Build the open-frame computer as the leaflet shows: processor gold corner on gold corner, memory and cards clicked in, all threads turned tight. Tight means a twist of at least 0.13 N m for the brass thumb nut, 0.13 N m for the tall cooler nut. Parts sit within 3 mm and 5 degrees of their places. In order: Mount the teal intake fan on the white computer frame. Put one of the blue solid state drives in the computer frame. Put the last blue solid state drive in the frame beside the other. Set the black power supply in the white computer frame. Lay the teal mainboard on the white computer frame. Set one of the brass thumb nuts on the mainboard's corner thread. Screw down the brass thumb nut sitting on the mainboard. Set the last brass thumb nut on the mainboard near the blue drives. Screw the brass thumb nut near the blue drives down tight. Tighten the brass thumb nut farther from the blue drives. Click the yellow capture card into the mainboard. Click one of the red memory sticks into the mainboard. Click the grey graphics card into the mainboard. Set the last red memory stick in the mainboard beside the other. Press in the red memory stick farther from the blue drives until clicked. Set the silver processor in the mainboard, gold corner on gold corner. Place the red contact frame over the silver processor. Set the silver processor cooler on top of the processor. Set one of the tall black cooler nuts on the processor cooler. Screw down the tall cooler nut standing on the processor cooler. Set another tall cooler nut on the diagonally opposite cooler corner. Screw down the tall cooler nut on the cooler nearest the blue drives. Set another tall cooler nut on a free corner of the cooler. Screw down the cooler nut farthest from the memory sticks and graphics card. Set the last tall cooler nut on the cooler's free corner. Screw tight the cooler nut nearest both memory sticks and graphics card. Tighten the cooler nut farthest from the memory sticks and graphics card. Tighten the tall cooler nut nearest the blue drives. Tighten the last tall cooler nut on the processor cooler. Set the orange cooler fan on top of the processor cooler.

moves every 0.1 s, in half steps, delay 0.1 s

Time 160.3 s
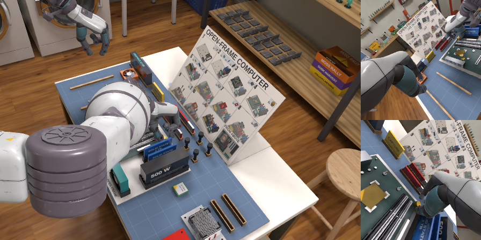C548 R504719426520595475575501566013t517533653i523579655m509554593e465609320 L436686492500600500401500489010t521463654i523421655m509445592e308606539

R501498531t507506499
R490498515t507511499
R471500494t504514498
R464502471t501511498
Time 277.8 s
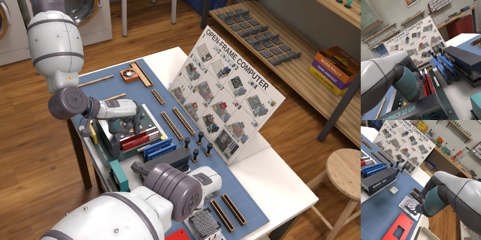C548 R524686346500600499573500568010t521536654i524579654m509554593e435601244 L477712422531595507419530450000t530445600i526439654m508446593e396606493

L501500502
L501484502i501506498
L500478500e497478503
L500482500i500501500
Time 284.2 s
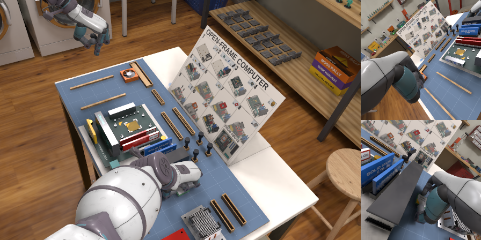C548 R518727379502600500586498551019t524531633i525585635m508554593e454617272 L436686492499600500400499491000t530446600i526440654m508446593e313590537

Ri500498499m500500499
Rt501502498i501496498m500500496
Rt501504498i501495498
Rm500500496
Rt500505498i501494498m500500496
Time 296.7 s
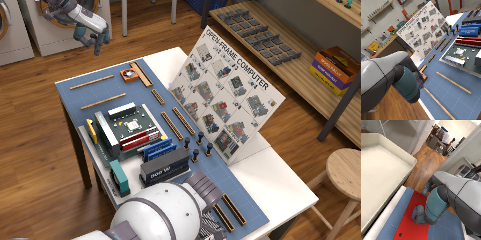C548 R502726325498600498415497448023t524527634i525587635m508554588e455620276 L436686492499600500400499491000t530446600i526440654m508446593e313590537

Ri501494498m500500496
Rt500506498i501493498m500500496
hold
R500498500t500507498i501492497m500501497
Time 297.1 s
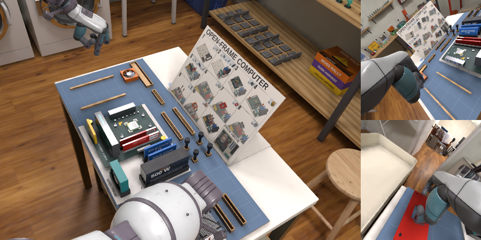C548 R502726325498600498415497448023t524528634i525588636m508554584e456620276 L436686492499600500400499491000t530446600i526440654m508446593e313590537

R500488500
R500472500t501508498i502491497m500501497
R500444500e497470488
R501420502e493458483
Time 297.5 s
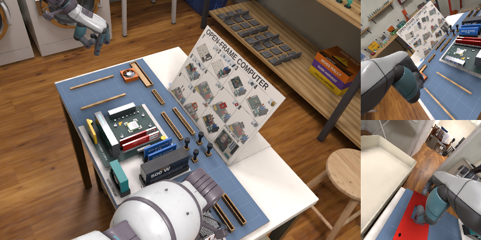C548 R502720325498600498415497448023t524527634i526587635m509555580e455617274 L436686492499600500400499491000t530446600i526440654m508446593e313590537

R500406506500496500500e490458480
R498410513500490500500t500509497m500500499e495464489
R495432533500476500500e505466511
R495458554501460502500
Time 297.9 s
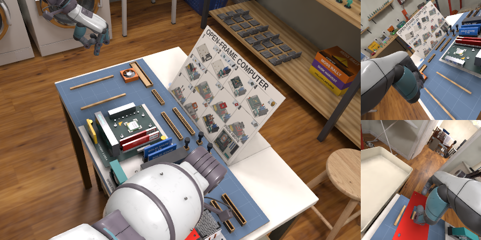C548 R501702329498600499420498441023t524527634i526587636m509556579e454608272 L436686492500600500400500491000t530446600i526440654m508446593e313590537

R490484574499446502500
R490496586498436501500
R488502593499432498500
R487500591500430500500
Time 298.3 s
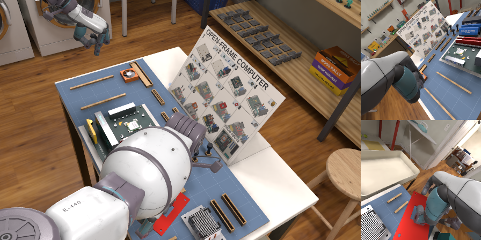C548 R499700343498600498448497415023t524527634i526587636m509556579e457606281 L436686492499600500400499490000t530446600i526440654m508446593e313590537

R487500589500430500500e521484565
R487500591502432499500e517480560
R487500591501432498500e514482554
R487500589499432498500e511484553
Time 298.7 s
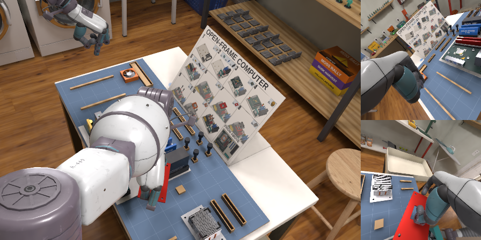C548 R496701365499600497503497400023t524527634i526587636m509555579e462603297 L436686492499600500400499491000t530446600i526440654m508446593e313590537

R489498591502432499500e509482552
R488500589502432499500e507482546
R488502589502432499500e506484542
R487502589502432499500e504486536
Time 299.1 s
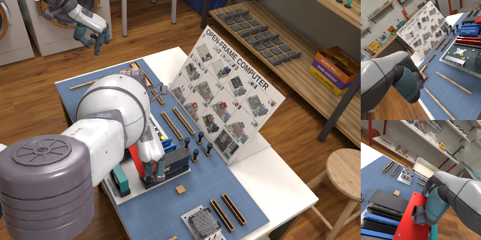C548 R493701382500600496545497411023t524527634i526587636m509555579e464600306 L436686492499600500400499491000t530446600i526440654m508446593e313590537

R487500589502432499500e502482537
R488498589502430499500
R488500589504430499500
R488500589504432499500
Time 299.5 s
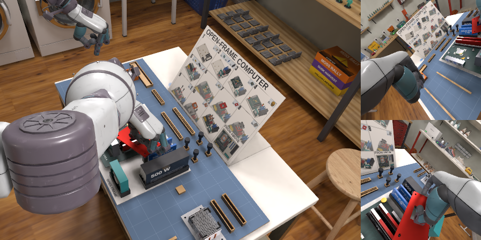C548 R490701403501600496587497450023t524527634i526587636m509555579e464596316 L436686492499600500400499491000t530446600i526440654m508446593e313590537

R488500589504432499500
R488500589504432501500
R488500589504432501500e500492513
R488500589504432501500e500492513
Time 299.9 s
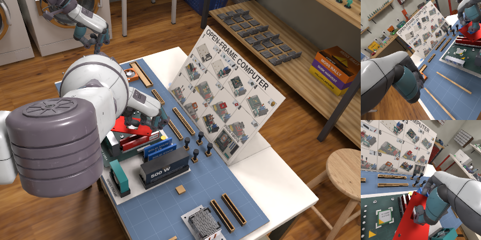C548 R487701423502600497600498498023t524527634i526587636m509555579e464594321 L436686492499600500400499491000t530446600i526440654m508446593e313590537

R490500588504432501500e500494513
R491502584502436501500
R494514566504448501500
R495532547504462501500
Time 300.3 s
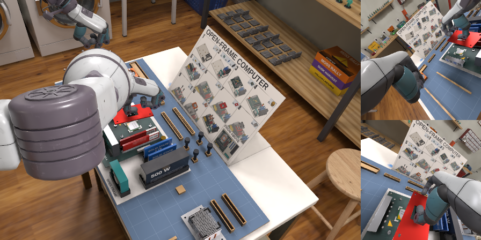C548 R485702439503600498592498539023t524527634i526587636m509555579e464593325 L436686492499600500400499491000t530446600i526440654m508446593e313590537

R499556525504478501500
R501572510
R502564499
R504542499502502501500
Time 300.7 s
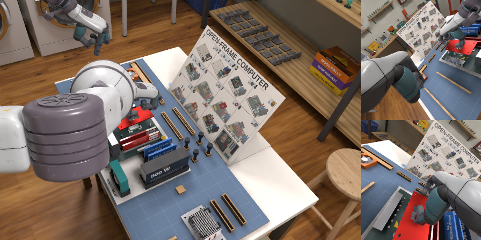C548 R484714444503600499585498552023t524527634i526587636m509555579e465600329 L436686492499600500400499491000t530446600i526440654m508446593e313590537

R502518499
Rt501509496i500492497m500500499
hold
hold
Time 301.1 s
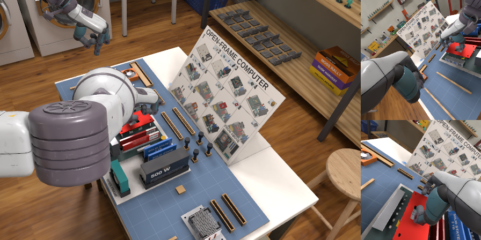C548 R484717444502600500586498551023t525528634i525587635m509556579e465605329 L436686492500600500400499491000t530446600i526440654m508446593e313590537

hold
R501500498508500506500
R501500496514500511500
R500500494517502514500e501512460
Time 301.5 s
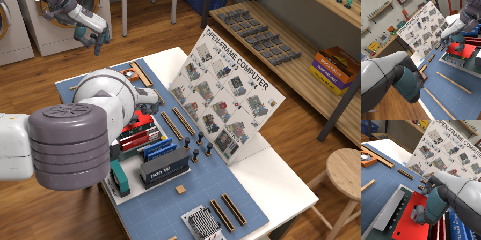C548 R484718443499600505586499551023t525528634i525588636m509555578e465606326 L436686492499600500400499491000t530446600i526440654m508446593e313590537

R500498494518502511500
R501500496512502507500
hold
R499500502501500502500
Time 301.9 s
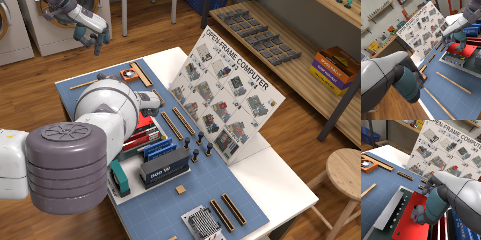C548 R484718443493599513587499550023t525528634i525588636m509555578e466608320 L436686492500600500400500491000t530446600i526440654m508446593e313590537

hold
hold
hold
R500502500499496498500
R500506500501492498500
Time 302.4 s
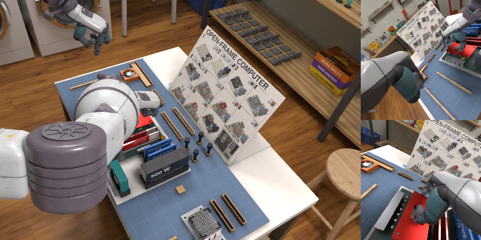C548 R483718443493599513586500550023t525528634i525588636m509555578e466608320 L436686492499600500400499491000t530446600i526440654m508446593e313590537

hold
R502502499500498500500
R501498502
hold
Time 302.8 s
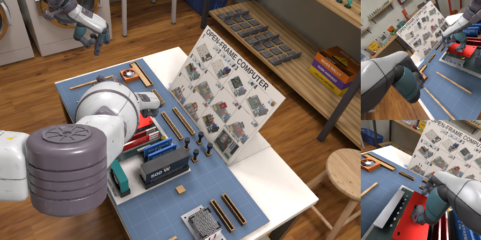C548 R484719443493599513585499553023t525528634i525588636m509555578e466609320 L436686492499600500400499491000t530446600i526440654m508446593e313590537

hold
hold
R500502500
R500506500
R500510500
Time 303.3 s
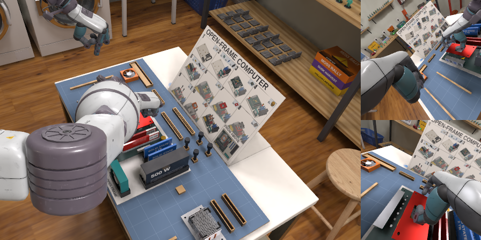C548 R484719443493599513585499553023t525528634i525588636m509555578e466609320 L436686492499600500400499491000t530446600i526440654m508446593e313590537

R500510500
R500510500
R500510500
R500510500
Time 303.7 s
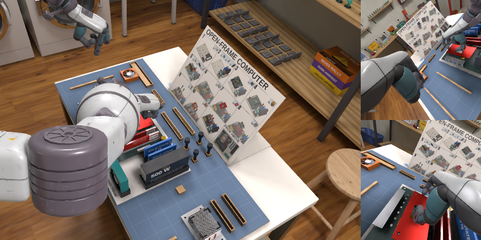C548 R484721443493599513585499553023t525528634i525588636m509555578e466611321 L436686492499600500400499491000t530446600i526440654m508446593e313590537

R500510500
R500508500
hold
hold
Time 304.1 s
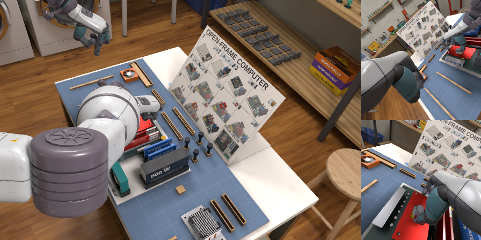C548 R484723443493599513584499553023t525528634i525588635m509555578e466612321 L436686492499600500400499491000t530446600i526440654m508446593e313590537

R502502499500498500500
Rt499506498i501493498
R499502498500500500500t500502499i501498499
Rt500499500i500501500
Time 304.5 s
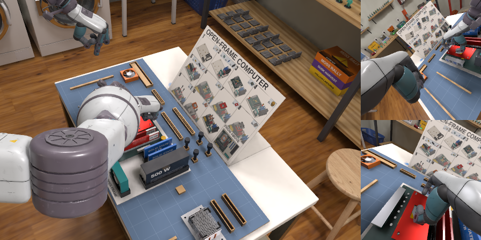C548 R484723443493599513584498554023t525528634i525588636m509555578e466612321 L436686492499600500400499491000t530446600i526440654m508446593e313590537

R500502500
Rt500498500
Rt500498500i500502500
Rt500496500i499504500
Rt500496500
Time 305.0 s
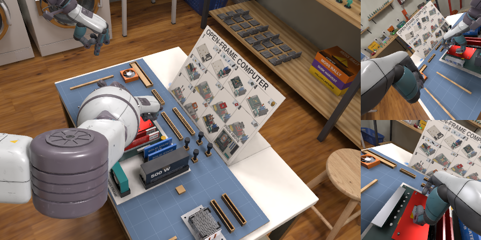C548 R484723443493599513584499554026t525526633i525589635m509555578e466612321 L436686492499600500400499491000t530446600i526440654m508446593e313590537

Rt500496500
hold
Rt500499501
hold
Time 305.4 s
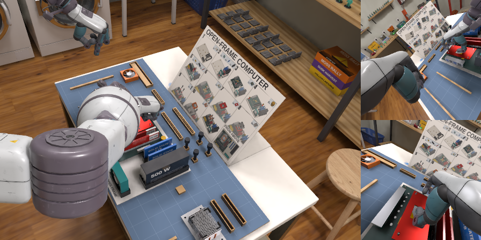C548 R484723443493599513584499554032t525522634i524592635m509555578e466612321 L436686492499600500400499491000t530446600i526440654m508446593e313590537

hold
R500490500
R500478500e499480498
R500456500t500502500m500499504e499464496
R498444501m500500507e498458492
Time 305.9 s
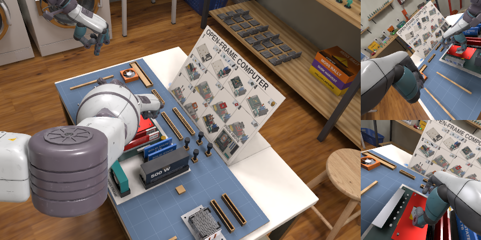C548 R484720443493599513584498554032t525522634i524592635m509555578e466610320 L436686492499600500400499491000t530446600i526440654m508446593e313590537

R498450501t499502499m500500507e498466492
R500466500m500500508e498478494
R500486500m500500507e499486496
Rm500499506
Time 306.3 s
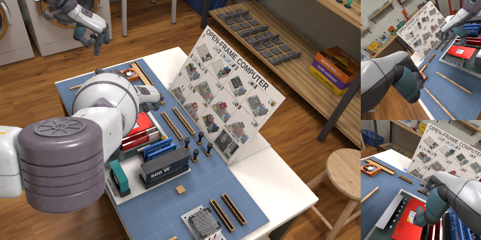C548 R484711443493599513584498554029t524524633i524592635m509555589e465603319 L436686492499600500400499491000t530446600i526440654m508446593e313590537

hold
hold
Rm500500501
Rt500498504i499504506
Rt500489515i497515516
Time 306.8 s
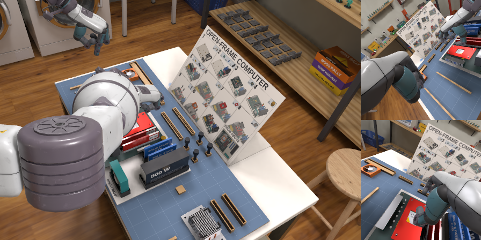C548 R484710443493599513584499554029t524524633i524592636m509554593e465603319 L436686492499600500400499491000t530446600i526440654m508446593e313590537

Rt502474519i497528517
Rt499469514i499527510
Rt499474504i500520501
Rt497487499i501509499
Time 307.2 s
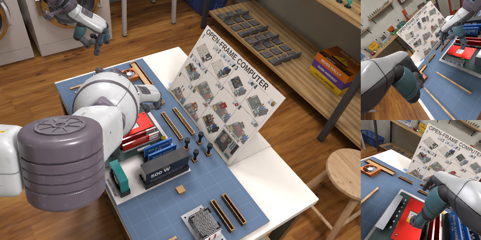C548 R484710443493599513584499554077t524492653i521626653m509554593e465603319 L436686492499600500400499491000t530446600i526440654m508446593e313590537

Rt498494499
hold
hold
hold
R500486500t500509502i500490502
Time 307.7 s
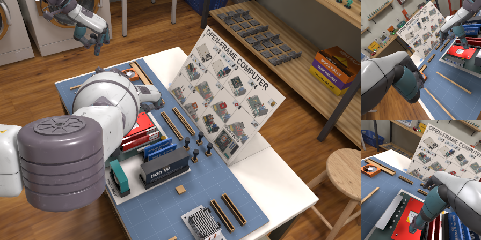C548 R484710443493599513584499554085t522486652i522629653m509554593e465603319 L436686492499600500400499491000t530446600i526440654m508446593e313590537

R500468500t500512502i500488502
R503442495500504500500t500508501
R506428484500508500500t499504500i499494500
R518436463498516501500t499503500e491456469
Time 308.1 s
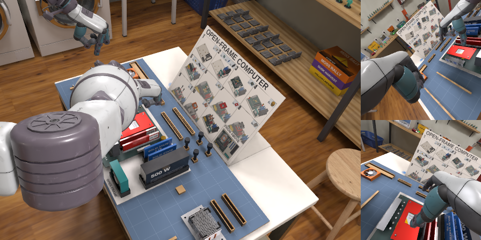C548 R484702443494599514585498552069t522496654i522618655m509554593e465599317 L436686492499600500400499491000t530446600i526440654m508446593e313590537

R530462437496528501500t500504500e491468461
R544486410495542504500t500501500i500498500e490482453
R556498392495552504500t500505501i500494501m500500498e490492445
R562506378492558502500t500501500i500501500m500501500e491500446
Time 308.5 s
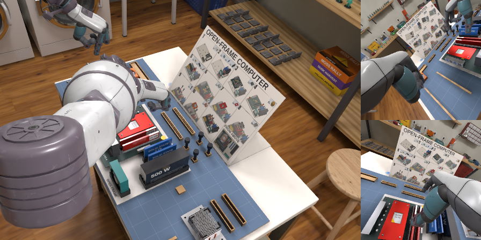C548 R492694428496599513595500531064t521499654i521614654m509554593e463592308 L436686492500600500400500491000t530446600i526440654m508446593e313590537

R563506373492560502500i500502500e489498449
R564502375490560503500m500500501
R564502375490560503500
R565508373490560503500
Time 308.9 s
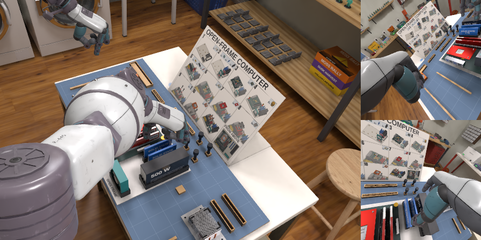C548 R507695398499600509598503482063t521501654i521615655m509554593e460593294 L436686492500600500400500491000t530446600i526440654m508446593e313590537

R565508373490560503500e492502471
R565506375490560503500e494502479
R565504375490560501500e494504481
R562508376490558503500e496508485
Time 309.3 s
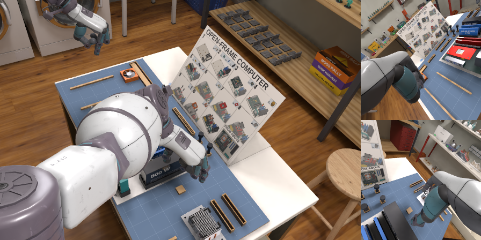C548 R521697371500600504581503442063t521501654i521615655m509554593e458594287 L436687492499600500400499491000t530446600i526440654m508446593e313590537

R562502386492554502500
R551510404492546502500
R537522427492534502500
R524538460496520499500e507540502
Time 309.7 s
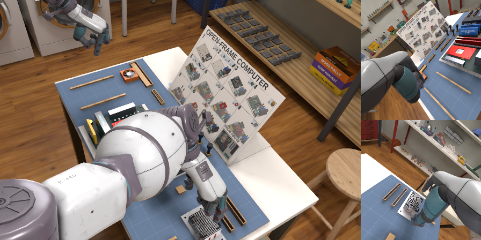C548 R532698351499600501558501418063t521501654i521615655m509554593e458597285 L436686492499600500400499491000t530446600i526440654m508446593e313589537

R511558482498510499500e507550502
R502560491e509544510
R504536499e504522507
R500522500
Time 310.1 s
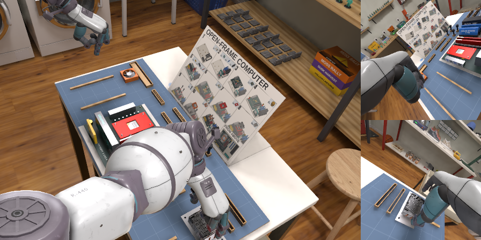C548 R534708348499600500554500416063t521501654i521615655m509554593e459605286 L436686492500600500400500491000t530446600i526440654m508446593e313590537

hold
hold
hold
hold
R500516500498500501500
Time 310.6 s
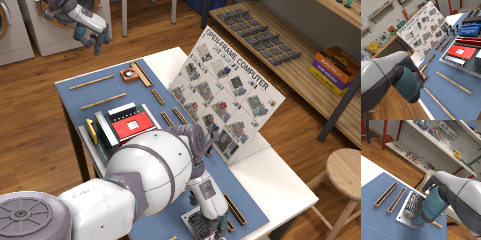C548 R534710348499600500554500416063t521501654i521615655m509554593e459605286 L436686492499600500400499491000t530446600i526440654m508446593e313590537

R500532500
R501540502
R500536500
R500522500
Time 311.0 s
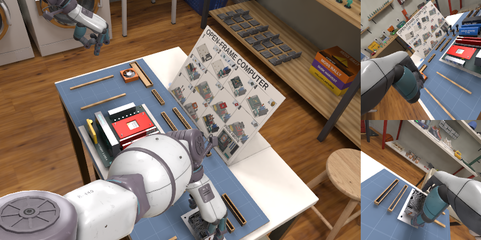C548 R534716349499600499554499416063t521501654i521615655m509554593e460608288 L436686492499600500400499491000t530446600i526440654m508446593e313590537

R500508500
R500500500
hold
Ri500499500
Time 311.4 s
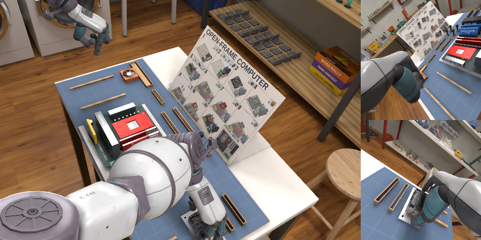C548 R534718348499600499554499416063t521501654i521615655m509554593e460610289 L436686492499600500400499491000t530446600i526440654m508446593e313590537

Rt500503500i500495500
hold
Rt500503500i500495500
Rt500503500i500495500
Rt500503500i500495500
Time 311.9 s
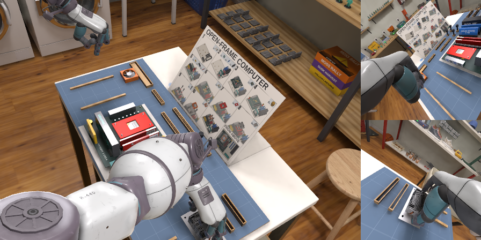C548 R534718348499600499554499416058t522504654i521609655m509554593e460610289 L436686492499600500400499491000t530446600i526440654m508446593e313590537

Rt500503500i500495500
Rt500503500i501500500
Rt500503500i500501500
Rt500503500
Rt500504500
hold
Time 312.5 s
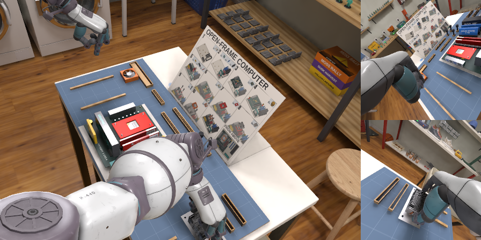C548 R534718348499600499554499416051t522510654i521607655m509554593e460610289 L436686492499600500400499491000t530446600i526440654m508446593e313590537

Rt500504500
Rt500499500i500499500
Rt500513499i501485500m500500498
Rt501528497i503471498m500499496
Rt503540493i505461494
Rm500500496
Rt503541492i505460492m500500496
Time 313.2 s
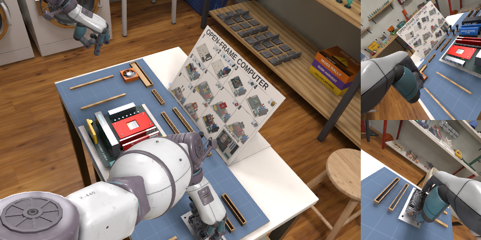C548 R534718348499600499554499416046t522513653i522604655m509554589e460610289 L436686492499600500400499491000t530446600i526440654m508446593e313590537

Rm500500496
Rm500500496
R500498500
R500486500m500500496
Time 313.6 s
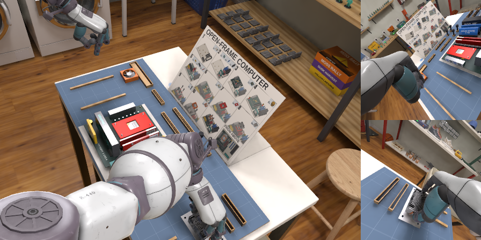C548 R534718348499600499554499416046t522513653i522604655m509554584e460610289 L436686492499600500400499491000t530446600i526440654m508446593e313590537

R500468500
R500438500m500500497
R500414500m500501498
R495402506500498500500e491454484
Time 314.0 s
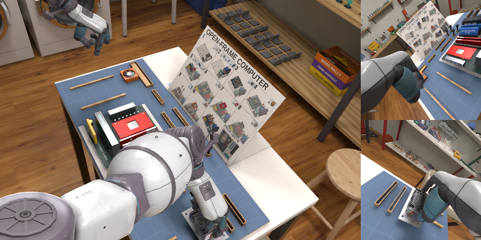C548 R534707348499600499554499416046t522513653i522604655m509554580e459605286 L436686492499600500400499491000t530446600i526440654m508446593e313590537

R489406518500492500500m500502498e489452484
R474432541500480500500e494464493
R459460566500468500500e496472499
R441484590499456502500e501480510
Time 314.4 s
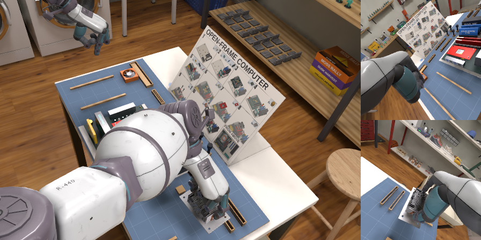C548 R528693356500600499565499424047t522513653i522604655m509556578e458597284 L436687492499600500400499490000t530446600i526440654m508446593e313590537

R434488611500448500500e504480520
R424502618500442500500e508488529
R425494622502440499500
R422500619501440502500
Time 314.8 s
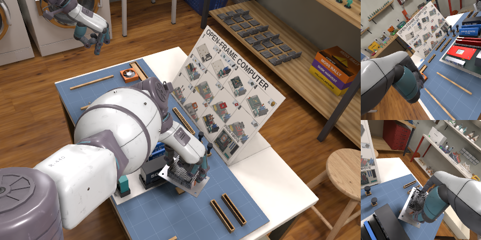C548 R513692380500600498590499457047t522513653i522604655m509556578e459594290 L436687492499600500400499490000t530446600i526440654m508446593e313590537

R425492622502442501500
R423498621501442502500e512490547
R423500621501440502500e511490553
R425496622502440501500e511494551
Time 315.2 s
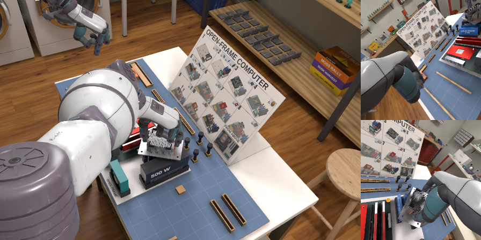C548 R499691402500600498600499493047t522513653i522604655m509556578e461592297 L436686492499600500400499491000t530446600i526440654m508446593e313590537

R425496620502442501500e510494555
R429498613502444501500t504540492i504460492e509496558
R435496605502448501500e507496552
R448512584502458501500e507508546
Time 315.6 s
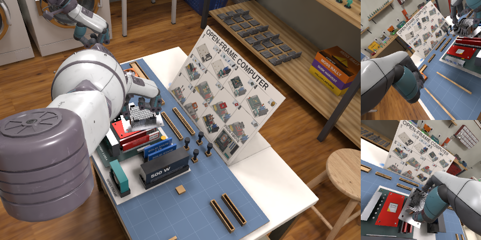C548 R483690427501600498594500534047t522513653i522604655m509556578e463590310 L436686492499600500400499491000t530446600i526440654m508446593e313590537

R464528561502470501500e507518538
R480552533502484501500e508536527
R493572512502494501500e508548521
R501568502e507542508
